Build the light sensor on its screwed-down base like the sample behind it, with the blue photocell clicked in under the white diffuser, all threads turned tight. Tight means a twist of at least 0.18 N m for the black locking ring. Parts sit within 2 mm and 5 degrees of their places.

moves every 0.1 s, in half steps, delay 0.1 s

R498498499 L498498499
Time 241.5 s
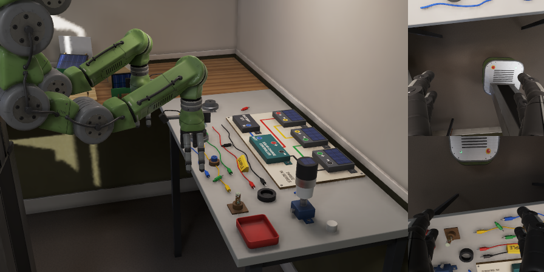C526 R489665567500600500486500599126t518426647i518574647m482574647r482426647e428618523 L445665642500600500513500401126t518574647i518426647m482426647r482574647e385623599

hold
Re502498501 Le504514502
hold
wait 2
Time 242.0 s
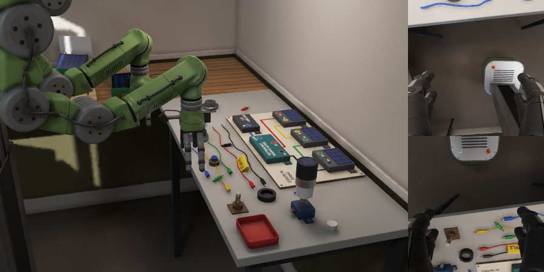C526 R489665567500600500486500599126t518426647i518574647m482574647r482426647e428618523 L445665642500600500513500401126t518574647i518426647m482426647r482574647e385625599

hold
B501501500
B505506502
B513516505
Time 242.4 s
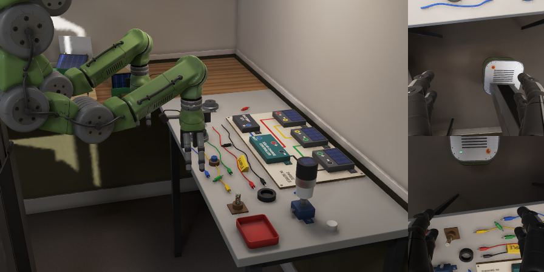C526 R490665567500600500486500599126t518426647i518574647m482574647r482426647e428618523 L445665642500600500513500401126t518574647i518426647m482426647r482574647e385625599

B521526509
B529535512
B534542514
B538548516
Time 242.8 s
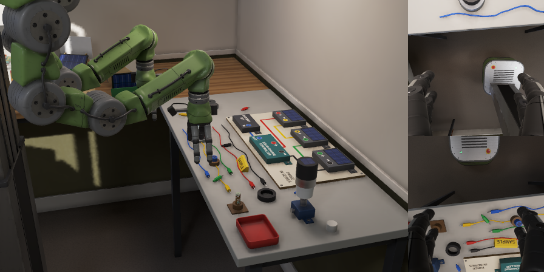C526 R496665583500600500484500599126t518426647i518574647m482574647r482426647e435618535 L450665656500600500516500401126t518574647i518426647m482426647r482574647e391625610

B541551517
B542551517
B540550516
B537547516
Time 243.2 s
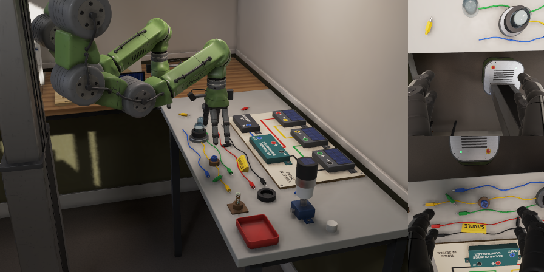C526 R509665613500600500479500598126t518426647i518574647m482574647r482426647e450618561 L460666684500600500521500402126t518574647i518426647m482426647r482574647e401625634

B533542514
R496498495 L496498495 B528534512
B521525508
B514516505
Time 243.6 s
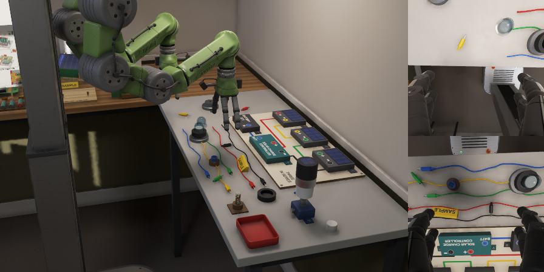C526 R517666637500600499475500597126t518426647i518574647m482574647r482426647e460618583 L465666706500600499525500403126t518574647i518426647m482426647r482574647e409625654

hold
hold
hold
hold
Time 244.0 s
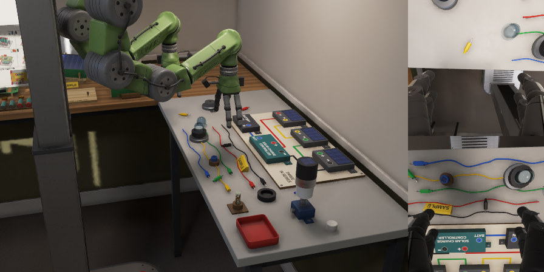C526 R519665640500600500474500597126t518426647i518574647m482574647r482426647e463618588 L466665708500600500525500403126t518574647i518426647m482426647r482574647e411625659

hold
hold
hold
hold
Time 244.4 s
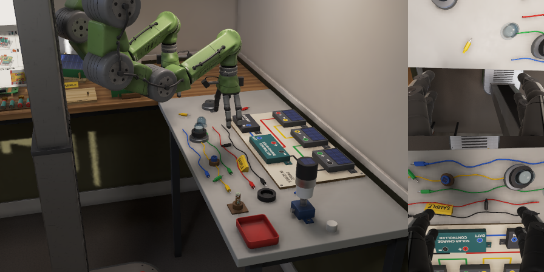C526 R519665640500600500474500597126t518426647i518574647m482574647r482426647e463618588 L466666709500600500525500403126t518574647i518426647m482426647r482574647e411625659

hold
hold
hold
hold
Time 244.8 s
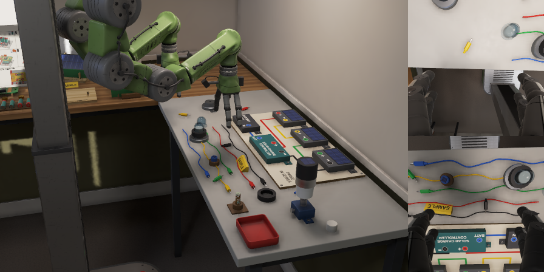C526 R519665640500600500474500597126t518426647i518574647m482574647r482426647e463618589 L466665709500600500525500403126t518574647i518426647m482426647r482574647e411625659

hold
hold
hold
hold
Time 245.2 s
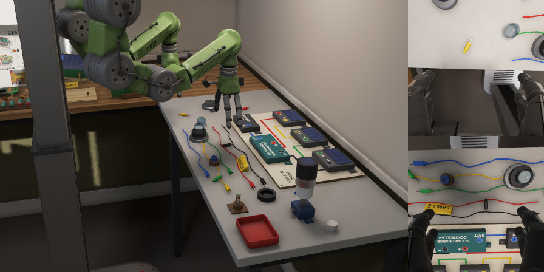C526 R519665640500600500474500597126t518426647i518574647m482574647r482426647e463618589 L466666709500600500525500403126t518574647i518426647m482426647r482574647e411625659

hold
hold
hold
R498500499500498500500
R496500495500488500500t500506500i500494500m500494500r500506500
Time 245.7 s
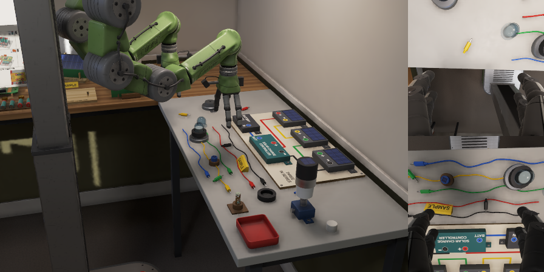C526 R519665640500600500474500597126t518426647i518574647m482574647r482426647e463618589 L466665709500600500525500403126t518574647i518426647m482426647r482574647e411625659

R494502491500474500500t500512500i500489500m500489500r500511500
R491504487500460500500t500511500i500489500m500489500r500511500
R489506484500450500500t500509499i500489499m500489499r500511499
R487508480500442500500t500506500i500489500m500489500r500511500
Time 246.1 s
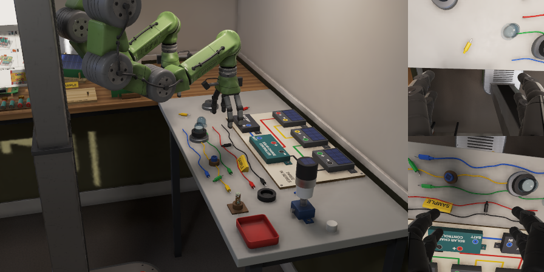C526 R518666639500600500458500591111t518437647i518563647m482563647r482437647e462617587 L466666709500600500525500403126t518574647i518426647m482426647r482574647e411625659

R485510479500436500500t500505500i500489500m500489500r500511500
R484508480500434500500t500505500i500488500m500488500r500512500
R484508480500434500500t500507500i500489498m500489498r500511498
R487508480500434500500t500508500i500489493m500489493r500511493
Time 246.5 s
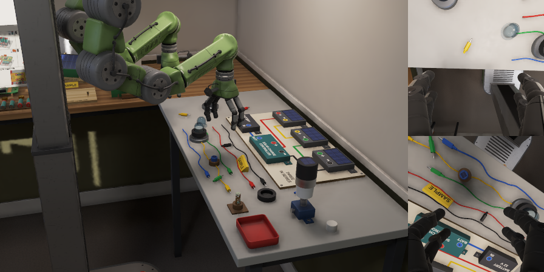C526 R515668635500600500423500564090t518444647i518550647m482550647r482450647e459617584 L466665709500600500525500403126t518574647i518426647m482426647r482574647e411625659

R487510480500434500500t500509500i500488487m500488487r500512487
R485510479500434500500t500509497i500488486m500488486r500512486
R484508480500434500500t500509494i500489491m500489491r500511491
R484508480500432500500t500509490i500490496m500490496r500510496
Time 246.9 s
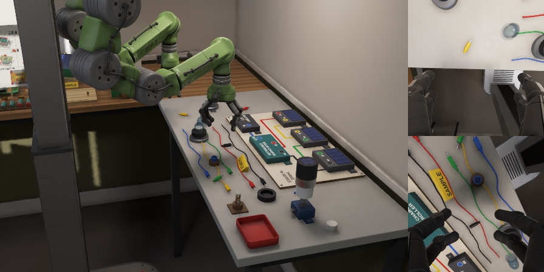C526 R512670631500600500402500520062t518455646i518534635m482534635r482466635e455617580 L466665709500600500525500403126t518574647i518426647m482426647r482574647e411625659

R484510480500432500500t500511487i500498499m500498499r500502499
R487510480501434498500t500510490i500496499m500496499r500504499
R487512480500436500500t500508495
R485514479500442500500t500507498i500497500m500497500r500503500e482492484
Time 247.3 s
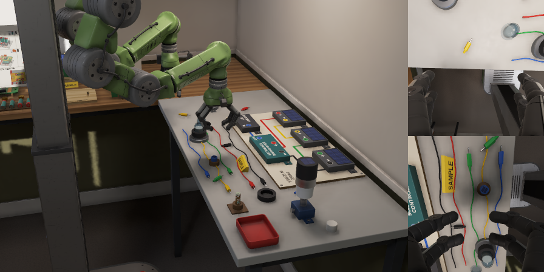C526 R510672627500600500404500472041t518469632i518526631m482526631r482474631e451617577 L466665709500600500525500403126t518574647i518426647m482426647r482574647e411625659

R482520477500452500500t500498502i500495499m500495499r500505499
R479534473500470500500t500505497i500488495m500488495r500512495
R478546472t500501499i500499500m500499500r500501500
R482546477t500503499i500504501m500504501r500496501
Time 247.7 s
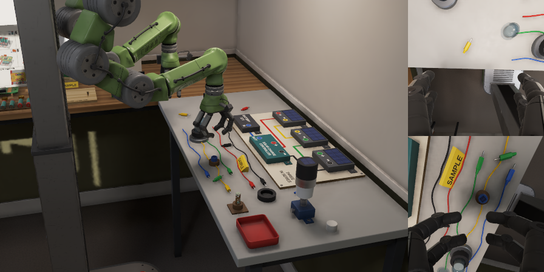C526 R506677623500600500419500441031t518473632i518520629m482520629r482480629e447616573 L466666709500600500525500403126t518574647i518426647m482426647r482574647e411624659

R486540484t500501501
R495522492
Ri500501501m500501501r500499501
hold
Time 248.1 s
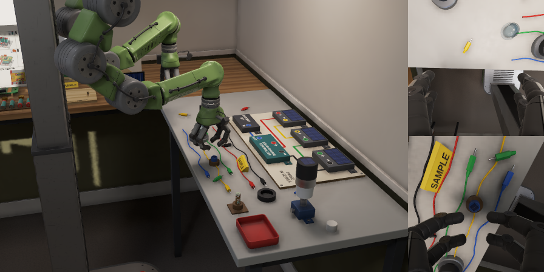C526 R504685619500600500420500441031t518476631i518523630m482523630r482477630e444619570 L466665709500600500525500403126t518574647i518426647m482426647r482574647e411624659

hold
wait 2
R497498498
hold
hold
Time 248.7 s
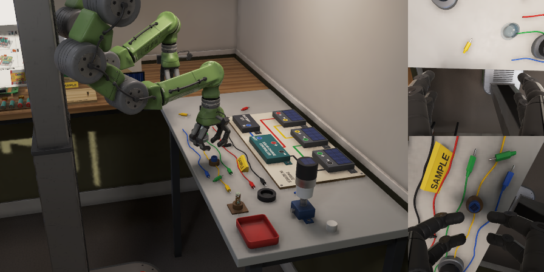C526 R504685619500600500419500441031t518477631i518523631m482523631r482477631e444619570 L466665709500600500525500403126t518574647i518426647m482426647r482574647e411624659

hold
R500524500
R502548501
R502556501
R502546501
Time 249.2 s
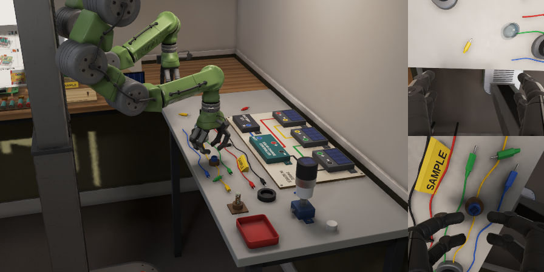C526 R504690619500600500420500441031t518477631i518523631m482523631r482477631e445621571 L466665709500600500525500403126t518574647i518426647m482426647r482574647e411624659

R498528499
R498508499
hold
hold
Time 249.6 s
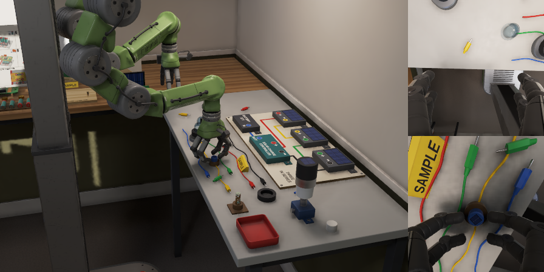C526 R504697619500600500420500441031t518477631i518523631m482523631r482477631e445623571 L466665709500600500525500403126t518574647i518426647m482426647r482574647e411624659

Rt500506500i500494500m500494500r500506500
Rt500512500i500489500m500489500r500511500
Rt500509500i500491500m500491500r500509500
Rt500502498i500495497m500495497r500505497
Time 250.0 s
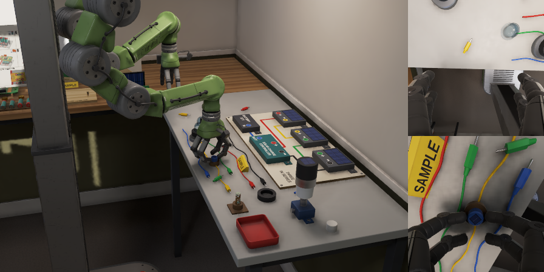C526 R504696619500600500419500441020t518482631i518519631m482519631r482481631e445623571 L466665709500600500525500403126t518574647i518426647m482426647r482574647e411624659

Rt500506494i500486490m500489492r500511492
Rt500512490i500478484m500483487r500517487
R498492499i500479487m500485490r500515490
R498478499t500516492i500476487m500487494r500513494
